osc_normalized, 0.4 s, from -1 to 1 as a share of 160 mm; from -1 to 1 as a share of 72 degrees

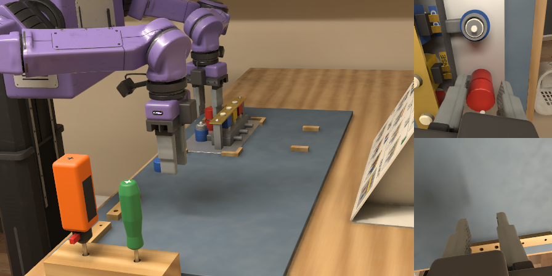R 430 -391 127, 0 0 -100, -6 -100 0, 35. L 357 96 66, 0 0 -100, -95 32 0, 40. Base. Camera 807 -1419 558, -27 90 -34, 96 27 -7

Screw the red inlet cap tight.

[0.000, 0.000, 0.000, 0.000, 0.000, 0.000, 0.27, -0.029, 0.027, 0.005, 0.001, 0.000, -0.594, 1.00, 0.000, 0.000, 0.000]
